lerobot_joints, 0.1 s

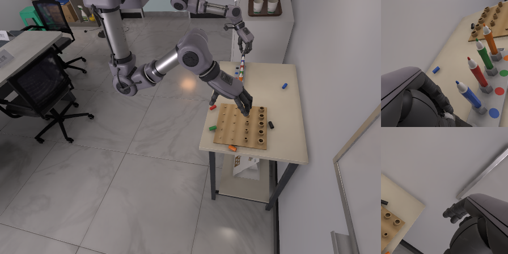R joints -11 4 136 2 -88 3, 380 -280 357, 0 0 -100, 100 0 0, 96, tips 15 -12 123, 26 105 124, 5 106 125, -16 106 122, -40 102 103. L joints -7 31 84 60 -52 -51, 400 418 133, 0 1 -100, -81 58 1, 7, tips 15 -35 124, 21 -55 126, 5 -57 126, -12 -42 56, -28 -40 51. Torso joints 668. Base. Camera 414 -779 849, -22 60 -77, 97 23 -10
{"right_j1.pos": -11.1, "right_j2.pos": 3.7, "right_j3.pos": 136.3, "right_j4.pos": 2.2, "right_j5.pos": -88.2, "right_j6.pos": 2.6, "right_grip.pos": 100, "right_thumb_x.pos": 15.0, "right_thumb_y.pos": -12.1, "right_thumb_z.pos": 123.1, "right_index_x.pos": 25.9, "right_index_y.pos": 105.4, "right_index_z.pos": 124.4, "right_middle_x.pos": 5.0, "right_middle_y.pos": 106.3, "right_middle_z.pos": 125.3, "right_ring_x.pos": -16.1, "right_ring_y.pos": 106.2, "right_ring_z.pos": 121.7, "right_little_x.pos": -39.7, "right_little_y.pos": 102.0, "right_little_z.pos": 103.2, "left_j1.pos": -6.6, "left_j2.pos": 31.3, "left_j3.pos": 84.1, "left_j4.pos": 59.9, "left_j5.pos": -51.5, "left_j6.pos": -51.5, "left_grip.pos": 7, "left_thumb_x.pos": 15.1, "left_thumb_y.pos": -34.8, "left_thumb_z.pos": 124.1, "left_index_x.pos": 21.1, "left_index_y.pos": -55.3, "left_index_z.pos": 125.7, "left_middle_x.pos": 5.0, "left_middle_y.pos": -57.3, "left_middle_z.pos": 125.6, "left_ring_x.pos": -11.7, "left_ring_y.pos": -42.2, "left_ring_z.pos": 55.9, "left_little_x.pos": -27.8, "left_little_y.pos": -40.3, "left_little_z.pos": 50.7, "t1.pos": 667.8, "forward.pos": 0.0, "left.pos": 0.0, "turn_left.pos": 0.0}

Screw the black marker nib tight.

{"right_j1.pos": -11.2, "right_j2.pos": 3.8, "right_j3.pos": 136.4, "right_j4.pos": 2.3, "right_j5.pos": -88.2, "right_j6.pos": 2.7, "right_grip.pos": 100, "right_thumb_x.pos": 15.0, "right_thumb_y.pos": -12.0, "right_thumb_z.pos": 123.1, "right_index_x.pos": 25.9, "right_index_y.pos": 105.4, "right_index_z.pos": 124.4, "right_middle_x.pos": 5.0, "right_middle_y.pos": 106.3, "right_middle_z.pos": 125.3, "right_ring_x.pos": -16.1, "right_ring_y.pos": 106.2, "right_ring_z.pos": 121.8, "right_little_x.pos": -39.7, "right_little_y.pos": 102.0, "right_little_z.pos": 103.2, "left_j1.pos": 5.2, "left_j2.pos": 31.5, "left_j3.pos": 70.5, "left_j4.pos": 69.5, "left_j5.pos": -72.6, "left_j6.pos": -85.4, "left_grip.pos": 0, "left_thumb_x.pos": 16.0, "left_thumb_y.pos": -49.1, "left_thumb_z.pos": 119.7, "left_index_x.pos": 20.2, "left_index_y.pos": -46.8, "left_index_z.pos": 122.8, "left_middle_x.pos": 5.0, "left_middle_y.pos": -49.1, "left_middle_z.pos": 121.8, "left_ring_x.pos": -11.6, "left_ring_y.pos": -42.2, "left_ring_z.pos": 55.8, "left_little_x.pos": -27.4, "left_little_y.pos": -39.6, "left_little_z.pos": 51.2, "t1.pos": 667.6, "forward.pos": 0.0, "left.pos": 0.0, "turn_left.pos": 0.0}
